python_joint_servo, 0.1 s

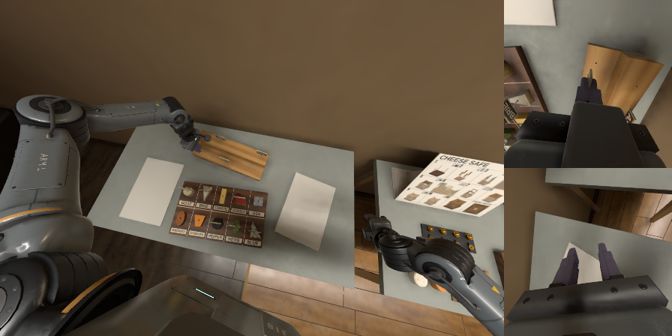R joints 60 79 -87 129 -54 -48 6, 409 -373 215, 49 -17 -86, -77 -54 -34, 36. L joints 83 53 -121 80 -53 2 -151, 482 426 104, 0 0 -100, 100 0 0, 3. Torso joints 557. Base. Head 22 69. Camera 212 21 864, 34 13 -93, 37 -93 0
right.servo_j([1.048, 1.375, -1.514, 2.252, -0.942, -0.837, 0.099])
right.gripper.move(0.036)
left.servo_j([1.452, 0.923, -2.111, 1.393, -0.931, 0.035, -2.638])
left.gripper.move(0.003)
torso.move(0.557)
base.move(0.000, 0.000, 0.000)
head.move(0.378, 1.200)

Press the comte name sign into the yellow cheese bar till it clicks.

right.servo_j([1.048, 1.374, -1.514, 2.252, -0.943, -0.838, 0.101])
left.servo_j([1.442, 0.961, -2.081, 1.597, -0.955, -0.088, -2.465])
left.gripper.move(0.000)
